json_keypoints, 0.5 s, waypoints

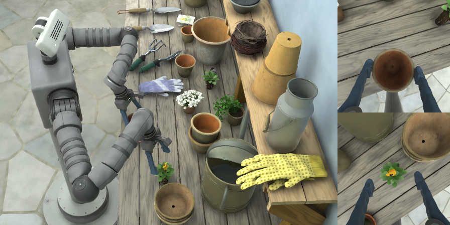R 386 -471 157, 24 -20 -95, -64 -76 0, 108. L 345 -192 109, 29 -24 -93, -65 -76 -1, 109. Camera 114 -1382 1592, 20 62 -76, 96 -28 3
{"right": {"points": [357.3, -447.5, 271.2, 427.1, -422.4, 157.2, 344.6, -520.3, 157.0]}, "left": {"points": [310.7, -162.5, 219.7, 303.1, -240.6, 108.2, 387.5, -142.5, 108.9]}}

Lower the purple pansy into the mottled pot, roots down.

{"right": {"points": [357.4, -447.5, 271.2, 427.1, -422.4, 157.2, 344.6, -520.3, 157.1]}, "left": {"points": [313.8, -161.2, 250.9, 309.4, -239.0, 139.4, 389.5, -139.2, 140.1]}}
